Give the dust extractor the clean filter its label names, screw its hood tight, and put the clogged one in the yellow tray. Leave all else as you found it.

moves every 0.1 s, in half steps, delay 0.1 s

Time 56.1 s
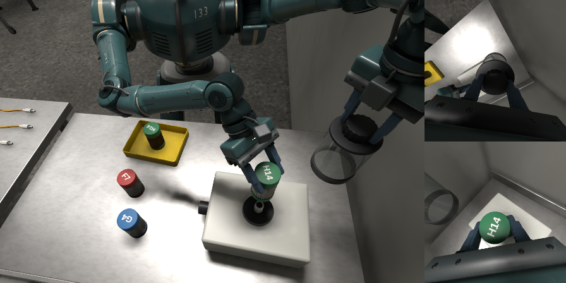C554 R525618305542576451424500435055e437602361 L562585315500600500558500419048e576556384

R492524478498504500500
R496518492
R500506498
hold
hold
hold
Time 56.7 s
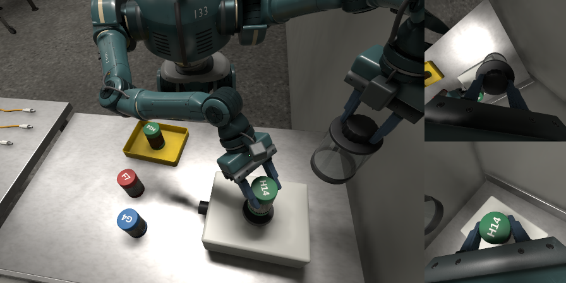C554 R524621300541576449422500437055e437603361 L562585315500600500558500419048e576556384

hold
hold
R500498502
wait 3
R498502500
R498506500
R500510500
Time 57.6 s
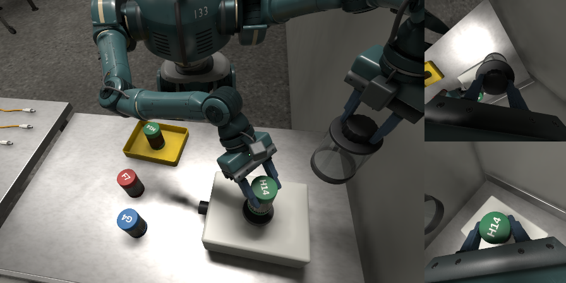C554 R524621301541576449422500437055e437603361 L562585315500600500558500419048e576556384

R500512500
R500512500
R498510500
R498510500
R498512500
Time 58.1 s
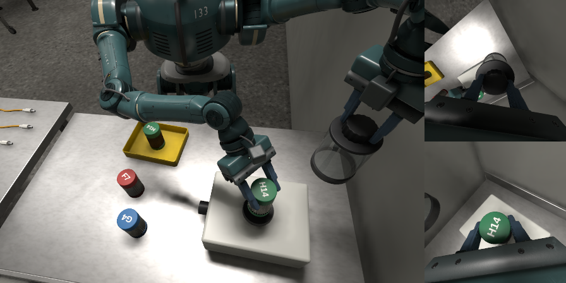C554 R524624301541576449422500437055e437604361 L562585315500600500558500419048e576556384

R498512500
R498510500
R498510500
R498512500
R498512500
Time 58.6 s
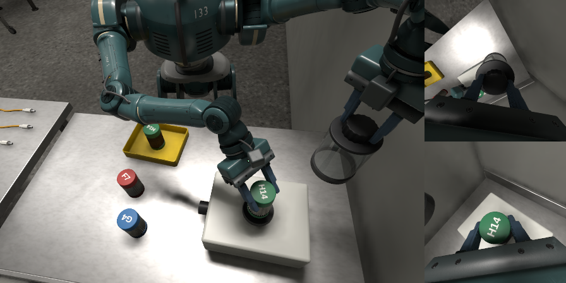C554 R524627301541576449422500437055e436606362 L562585315500600500558500419048e576556384

R498510500
R498510500
R498510500
R498508500
hold
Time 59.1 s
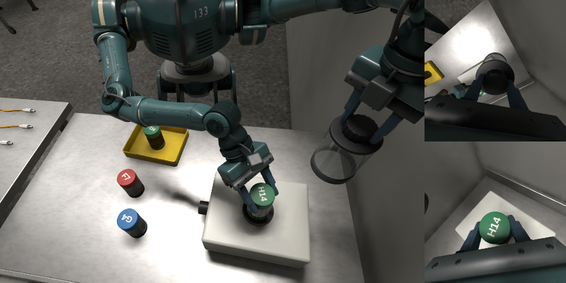C554 R524630300541576449422500437055e436608362 L562585315500600500558500419048e576556384

hold
R500500500500500500500
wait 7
R500500500500500500536
hold
hold
hold
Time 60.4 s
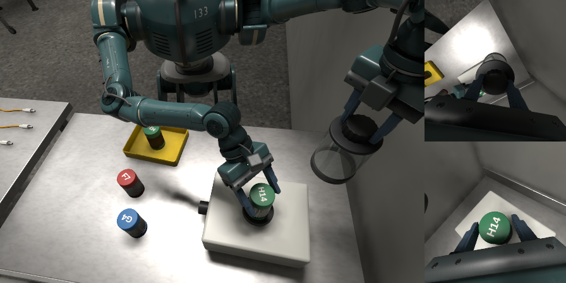C554 R524630300541576449422500437074e436608362 L562585315500600500558500419048e576556384

hold
hold
R498496502
R492482510
R480464520500500502500 L496498500
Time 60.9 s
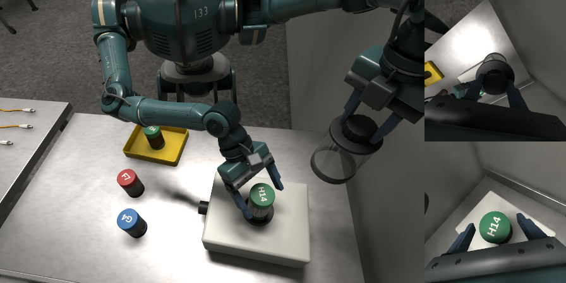C554 R523630301541576449422500437091e436608362 L562585315500600500558500419048e576556384

R464444528 L482498496
R448434531500502500500 L462498488
R426444523502504500500 L438498481
R408458513502508502500 L420498475
R398474505502510502500 L410498471
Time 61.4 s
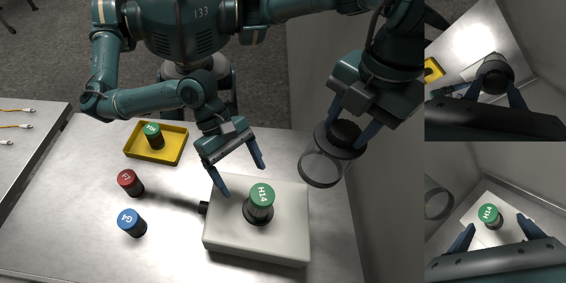C554 R510615308540576448421500439091e424604359 L552585312500600500558500419048e571555381

R394482501504510502500 L406498469
R392488499504508502500 L404498469
R394488497502508502500 L410504471
R404488497502508502500e434508513 L430522477
R418488499502508502500 L454542484
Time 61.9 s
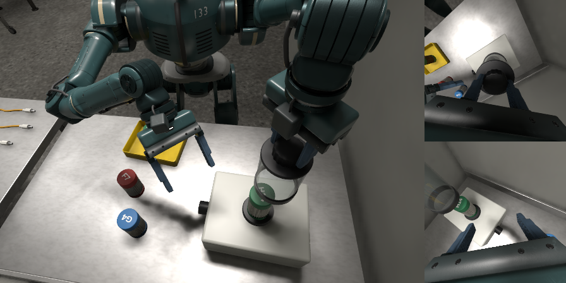C554 R481610308534577446416500446091e402605360 L527586304500600500558500419048e552555372

R444492499502506502500 L480558492
R464496500 L494566498
R484498500 L502568502
L502564502
L500552502
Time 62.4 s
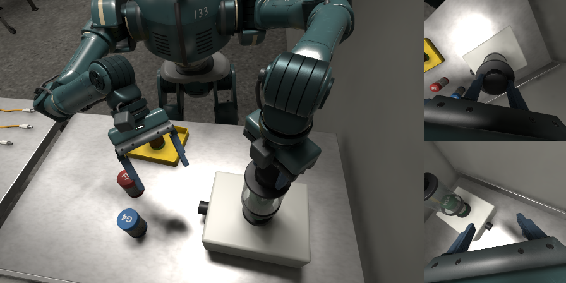C554 R470608308532578446414500449091e393606362 L523603303500600500558500419048e554561369

L500544500
L500536500
L500530500
L502516500
L500504500
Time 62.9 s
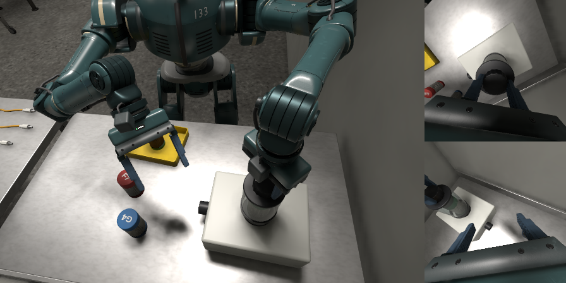C554 R470609308532578446414500449091e393606362 L523613302500600500559500419048e558565368

hold
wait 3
R500500498
hold
hold
hold
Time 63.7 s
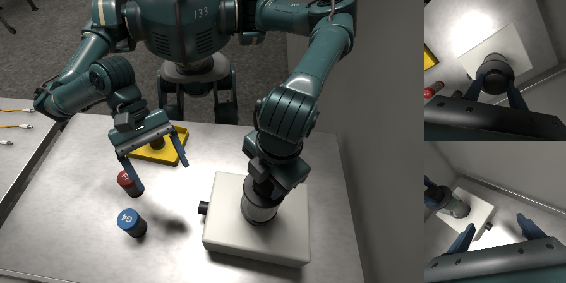C554 R470609307532578446414500449091e393605362 L523614302500600500558500419048e558566368

L500504500
L502510498
L502512498
L500510500
L500506500
hold
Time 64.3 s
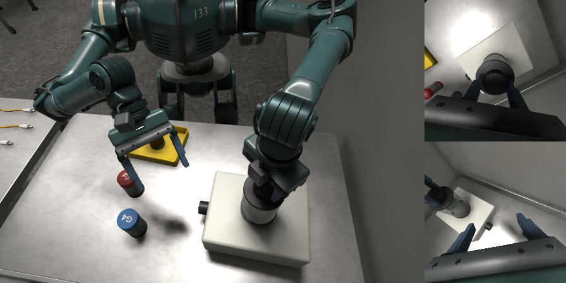C554 R470609307532578446414500449091e393605362 L523616302500600500558500419048e558567368

hold
L502504500500516500500
L502506500500538500500
L502506500500570502500e504502500
L500506500500598502500
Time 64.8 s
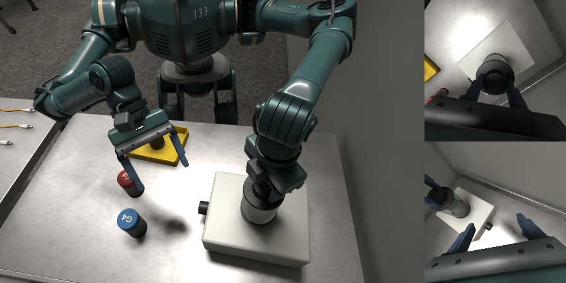C554 R470608307532578446414500449091e393605362 L523616302500600500541500409048e558567368

L500506500502610502500
L500506500502612502500
L500506502502612502500
L502506502502612502500
R500500500 L502506502502614502500
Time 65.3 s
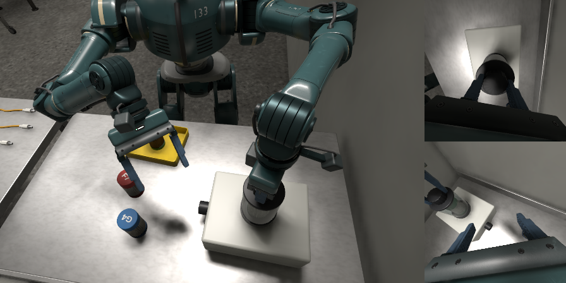C554 R470609307532578446414500449091e393605362 L523616302500600499444500417048e559569368

L502506502502614502500
L502506502502614502500
L502506504502612502500
L502506504502612502500
L504506504502614502500e504504500
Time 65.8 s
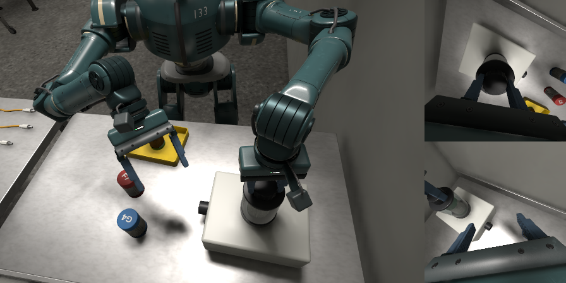C554 R470609307532578446414500449091e393605362 L523616302501600499400501507048e559571367

L504506504504614502500
L504506504504614502500
L506506504504614502500
L506506502504612502500
L506506502504612502500
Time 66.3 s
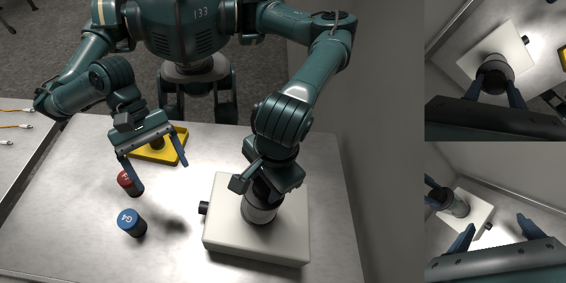C554 R470609307532578446414500449091e393606362 L522616302500600498458502591048e559573367

L506506502504612502500
L506506502504612500500
L508506500504614500500
L508506500504614500500e496502496
L506506500504612498500e496500498
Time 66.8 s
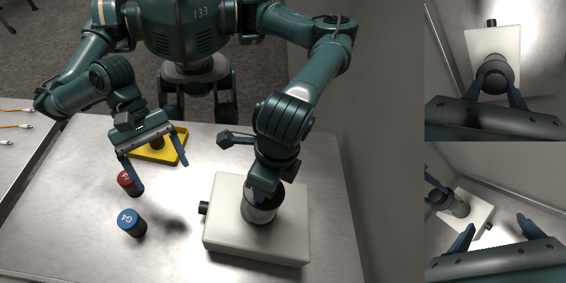C554 R470608308532578446414500449091e393606362 L522617302499600499558502582048e560575367

L506506498502612498500
L506506498502610498500
L506504498502600498500
L504504498500582498500
L504504498500548498500
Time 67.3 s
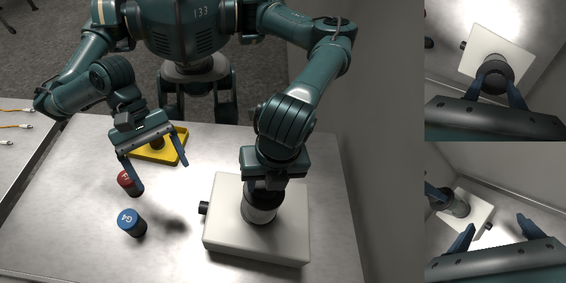C554 R470609308532578446414500449091e393605362 L523617303499600500600501498048e560576366

hold
L504504498500504498500
hold
hold
L500500500500500500500
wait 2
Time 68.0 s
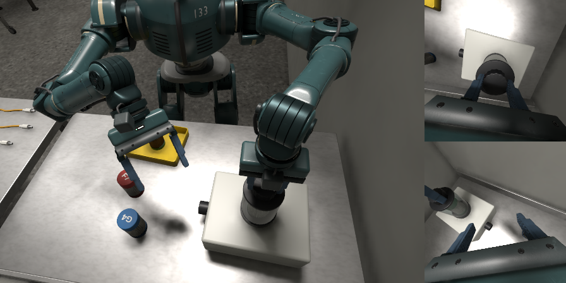C554 R470609307532578446414500449091e393605362 L523617303499600500599501484048e560576366

hold
L502502498500482498512
L504504498500462498500
L502504498500430498500
L500502500500404500500
L498498500500392500500
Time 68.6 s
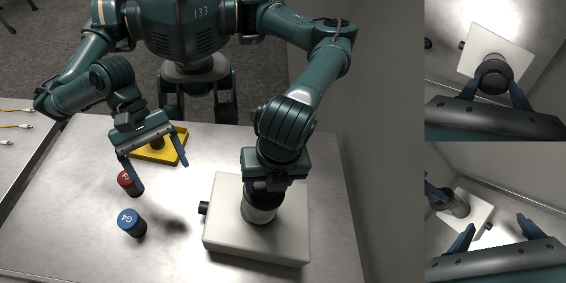C554 R470609307532578446414500449091e393605362 L523617302500600500599500513060e560576366

L500498500500388498500
L500500500500386498500
L500500500500388498500
L500498500500388500500
L500498500500388500500
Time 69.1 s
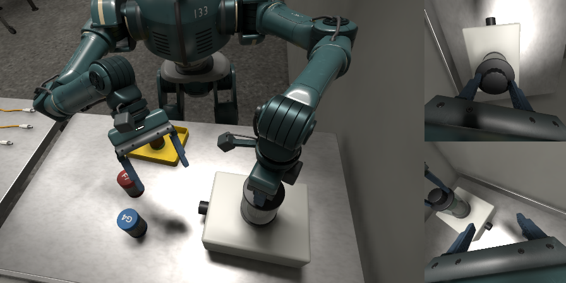C554 R470609307532578446414500449091e393605362 L523617302500600500539500592060e560575366

L500498500500388498500e498490502
L500500500500388498500
L500500500500388498500
L500500500500388498500
L500500500500388498500
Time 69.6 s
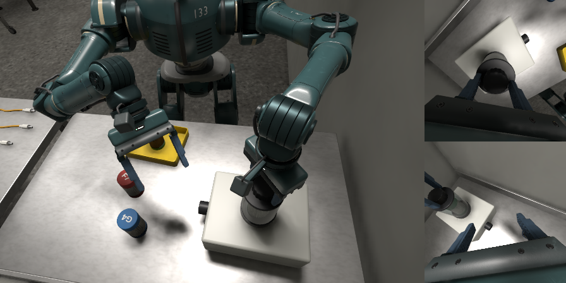C554 R470609307532578446414500449091e393605362 L523617302500600500440500580060e559573366

L500500500500388500500
L500500500498386500500
L500500500500388498500e500488504
L500500500500388498500
L500500500500388498500
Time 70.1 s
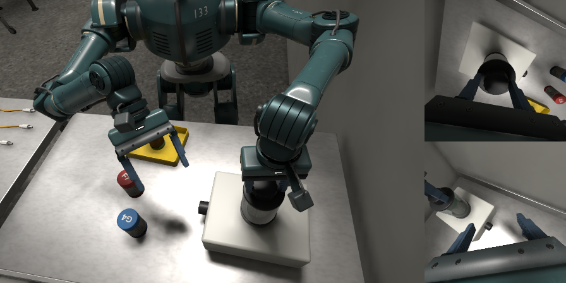C554 R470608307532578446414500449091e393605362 L523617302500600500401500487060e559572367

L500502500500388498500
L500500500500390498500
L500500500500400500500
L500500500500422500460
L500500500500470500460
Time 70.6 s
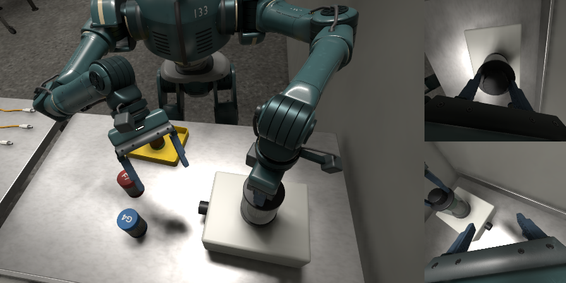C554 R470609307532578446414500449091e393605363 L523617302500600500459500409060e559570367

L500500500500520500460
L500500502500570500460
L500500502500604500490
L500500502500618502490
L500500502502622502490
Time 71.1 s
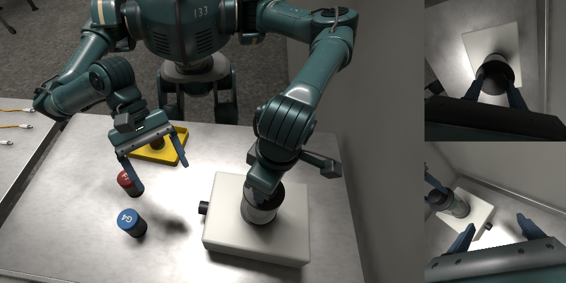C554 R470609307532578446414500449091e393605363 L523617302500600500434500425048e559571367

L502500504502622502500e502502502
L502500504502622502500
L502500504502622502500
L504500504502620502500
L504500504502620502500
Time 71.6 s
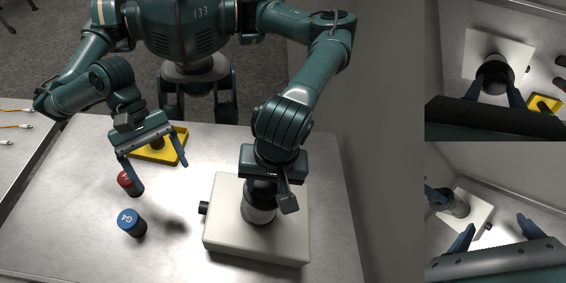C554 R470609307532578446414500449091e393605362 L523617302501600499404501527048e559572367

L506500504502620502500
L506500504504622502500
L506500502504620502500
L508500502504622502500
L508500502504620502500
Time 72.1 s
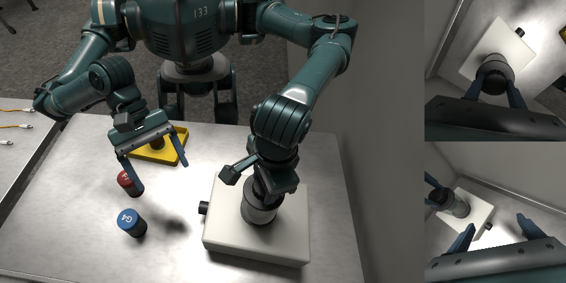C554 R470609307532578446414500449091e393605362 L522617302501600498483502598048e560574366

L508500500504620500500
L508500500504620500500e494500496
L508500498504620500500e494498498
L508500498502618498500
L506500498500606498500
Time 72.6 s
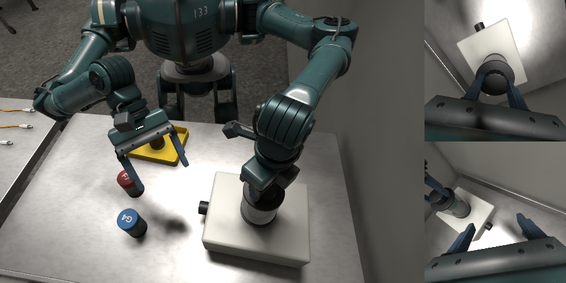C554 R470608308532578446414500449091e393605362 L523617303499600499581501559048e560576366

L506500496500584498500
L504498496500548498500
hold
L504498496500504498500
hold
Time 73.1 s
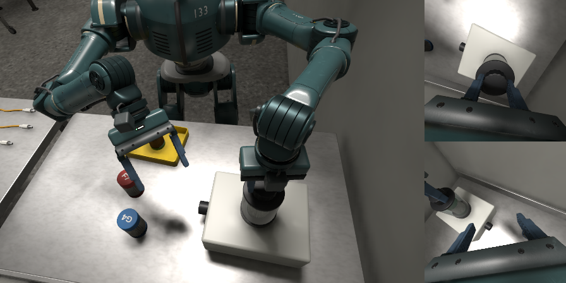C554 R470609308532578446414500449091e393605362 L523618303499600500600501502048e560576366

hold
L500500500500500500500
hold
hold
hold
L502500498500484498513
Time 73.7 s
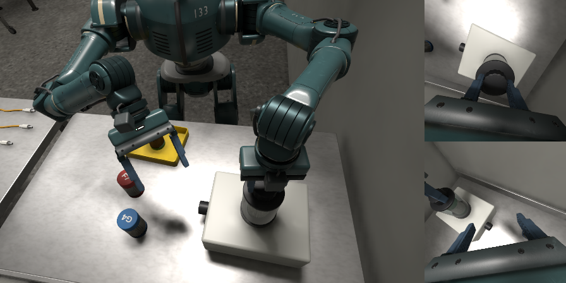C554 R470609307532578446414500449091e393605362 L523618303499600500600501501048e560576366

L504498496500462498500
L502498498500430498500
L500500500500404500500
L500500500500392500500
L500500500500388498500
